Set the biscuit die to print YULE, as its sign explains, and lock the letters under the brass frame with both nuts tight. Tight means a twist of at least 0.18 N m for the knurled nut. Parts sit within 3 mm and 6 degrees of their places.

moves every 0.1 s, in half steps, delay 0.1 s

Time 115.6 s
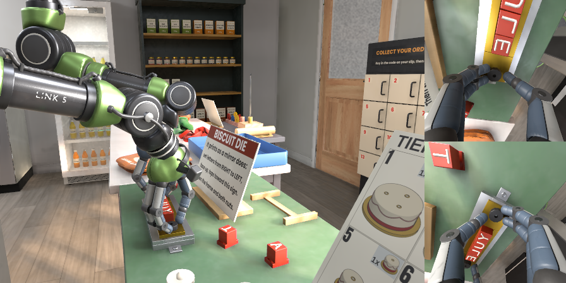C512 R481571392500600500436500423024t500478645i512519646m488520647e412484323 L467571434500600500409500459023t500522644i512483647m488482647e403485445

R498500498498462500500 L498500500502460500500
R498500498498434500500i500499500 L498500500500434500500
R498500500500410500500i500501501 L498498500500412500500
R498498502502388500500t500499500m500501500 L500498500500390500500t500499500
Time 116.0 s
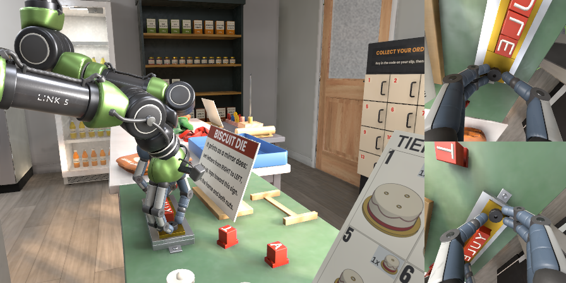C512 R481571391499600499448499415024t500478645i512519645m488521647e412484324 L467571434500600500416500446021t500520644i512483647m488482647e401485445

R498498504504372500500i500502501 L500498500500372500500
R500496504504360500500 L500498498500360500500
R500498504504354500500 L500498498500356500500
R500496502504352500500 L500498498500354498500t500498499
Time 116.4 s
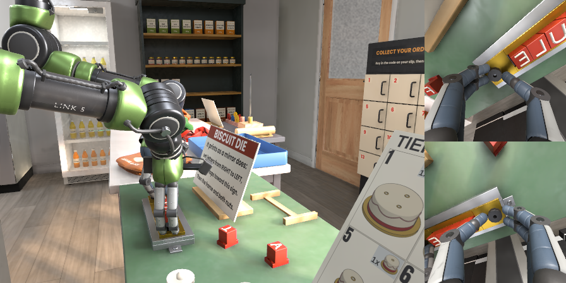C512 R480572391500600499507499400026t500478645i512521646m488521647e416485329 L468571434500600501463501407021t500520644i512483647m488483646e394484443

R498498502502352502500 L498498500500354498500
R498498500500352502500 L498500500500354498500
R498498498500360502500 L498498500500360498500
R498496498500376502500 L498498500500374498500
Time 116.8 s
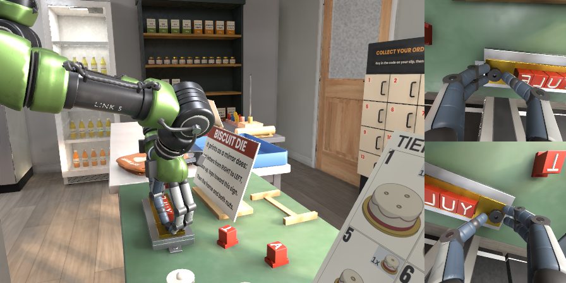C512 R481571392501600500575499434026t500478645i512521647m488521647e426485336 L468571434499600501539501408020t500519644i512483647m488482646e383481442

R498496498498392502500 L500498502500390496500
R498498500498406502500 L500498500500406496500
R498498500498430500500 L502498500500432496500
R498500500500456500500t500504500i500496500m500496500 L502498498500458496500t500502501i500504500m500504500
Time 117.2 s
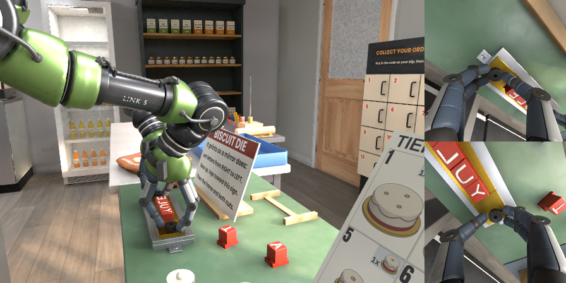C512 R481571391500600500600500491026t500478645i512521647m488521647e433485341 L468571434498600501586502449021t500520644i512483647m488483646e375478446

R498498500500482500500t500505500i500495500m500495500 L500498498500482498500t500503501i500505500
R498500498500502500500m500495500 L498498498500502498500i500505500m500499500
R500500498500530500500t500499500i500495500m500495500 L498500498500530500500t500500501i500501499m500502499
R500500498500556500500t500499500i500495500m500499500 L500500498500556500500t500495499i500504498m500504498
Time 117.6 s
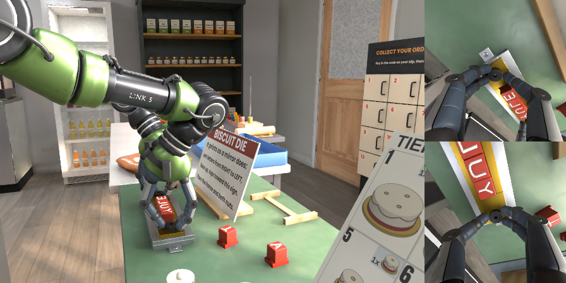C512 R480571392500600500600500509019t500481646i512517647m488518647e435484343 L468571434500600500593500464021t500522645i512485647m488484647e374478449

R500500500500578500500i500495500 L500500498500578500500t500490497i500507497m500508497
R498500500500600500500t500502499i500500499m500498499 L502498498500600498500t500493498i500505498m500505499
R498500500500620500500t500506498i500498499m500494498 L502498496498620498500i500505498
R498498498500636500500t500510497i500496498m500491497 L502498496498636498500m500504499
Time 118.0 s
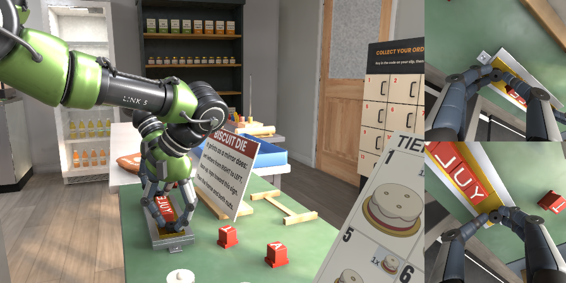C512 R481571392500600500597500475018t500480646i512513647m488518647e432485340 L467572434499600501576501435017t500520645i512487646m488486646e376479444

R498498498502644500500t500511496i500494498m500490497 L500496496498644498500t500494498i500506498m500505498
R498498498502646500500i500494498 L500498496498646498500t500494498m500506498
R498498498502648500500i500494498m500490497 L498498496498648500500t500493498i500508498m500507498
R498498498502648500500 L498498498498648502500t500492497i500509497m500508497
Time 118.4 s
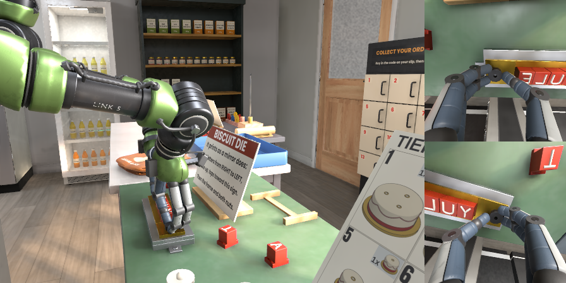C512 R481571392501600499556499417015t500482645i512513646m488517647e423485334 L468571434501600501513501401017t500519644i512486646m488485646e386482442

R496498498502648500500t500509497 L498496498498646502500
R496498498504636498500 L498496498498634502500
R496498500504620498500 L496498498500620502500
R496498500504606498500 L496498498500606502500
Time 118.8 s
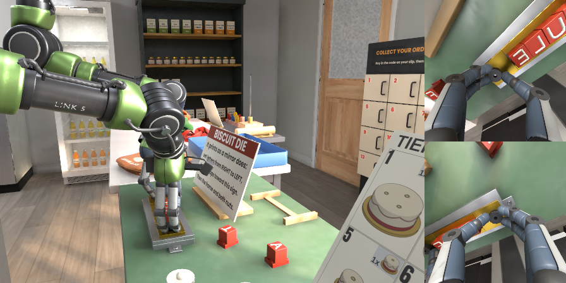C512 R481572391499600498482498402015t500482645i512513646m488516647e414484327 L468571434501600500441501419016t500519644i512486646m488485646e397484444

R496496502504578498500 L496498498502580502500
R496496504504548498500 L496498498500550502500
hold
hold
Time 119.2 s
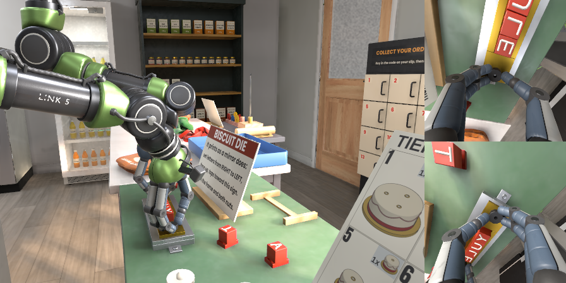C512 R481571391499600499439499421015t500482645i512513646m488516647e412484323 L468571434500600500411500455016t500519644i512486646m488485646e402485445

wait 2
Rt500508498m500491497 L498498500502500500500t500494498i500508497
Rt500504499i500497499m500496499 Lt500497499i500504499m500504499
Rt500499500i500501500m500501500 Lt500501500i500499500m500499500
Rt500498500i500502500m500502500 Lt500502500i500498500m500498500
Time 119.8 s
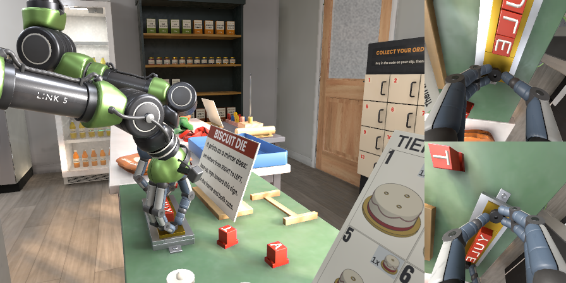C512 R481571391500600500436500423016t500482645i512514646m488517647e412484323 L468571434500600499409499459017t500519644i512486646m488485646e403485445

Rt500497500i500503500m500503500 Lt500503500i500497500m500497500
Rt500497500i500503500m500503500
L498500500t500501500
R500500500t500500499 Lt500498500
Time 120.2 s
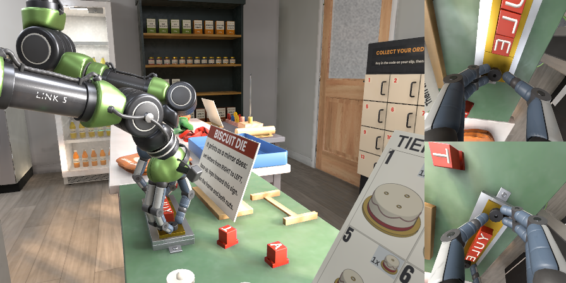C512 R481571392500600500436500423022t500479645i512518647m488519647e412484323 L467571434500600500409500459022t500522644i512483647m488482646e403485445

Ri500500499 Li500499500m500499500
R498500498500480500500t500501500 L498500500500480500500t500499501i500496500m500498500
R498500498498454500500 L498498500500452500500t500501501m500497500
R498500498500428500500 L498498500500428500500m500498500
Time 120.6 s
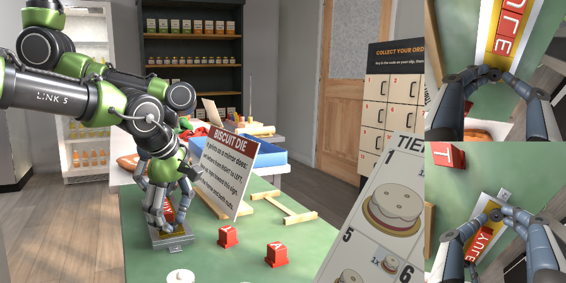C512 R481571392499600500440500420023t500479645i512519646m488521647e412484323 L467571434500600500411500455023t500520645i512481647m488481646e403485445

R498498500500404498500i500503500m500501499 L500498498500404500500t500502500
R498498502502384500500t500499500 L500498500500384500500
R498496504502366500500 L500500498500368500500t500501500
R500496504504358500500 L500498498500358500500
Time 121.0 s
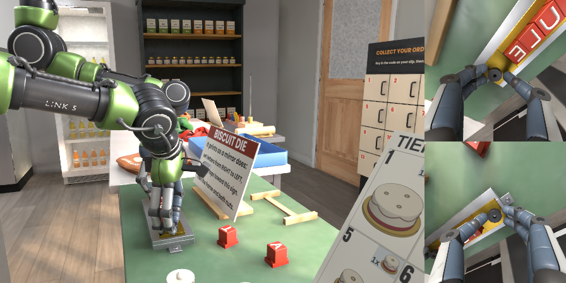C512 R481572391499600498485498401025t500478645i512521646m488521646e413484326 L468571434500600500444500417027t500522645i512479647m488479646e398484444

R500496504504354500500 L498500498500354500500
R500498502504352502500 L498498500500354500500
R498498500502352502500 L498498500500354498500
R498498498500352502500 L498498500500354498500
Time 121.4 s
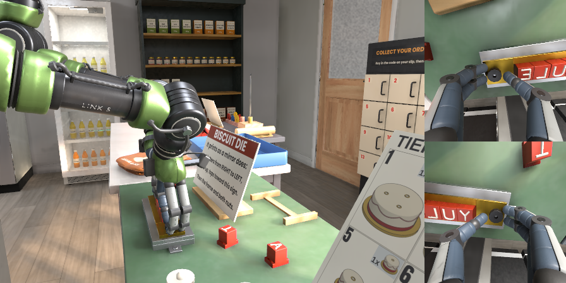C512 R481571392501600500558499419026t500478645i512521646m488522646e421485333 L468571434499600501517501401027t500523645i512479647m488479646e388482442

R498498498500364502500t500499500 L498498500500364498500
R498498500498380502500 L498498500500380498500
R498498500498396502500 L498498500500396498500
R498498500498414502500 L500498498500414496500
